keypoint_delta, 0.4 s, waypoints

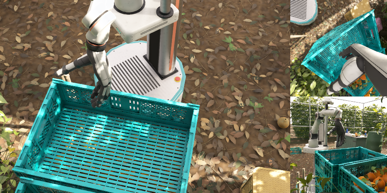R -236 1009 690, -73 64 -24, 68 72 -15, 136, tips 21 -15 175, 30 147 177, 6 149 178, -18 150 173, -40 147 146. Camera 1317, 0 84 54, 100 0 0

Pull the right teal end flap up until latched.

done
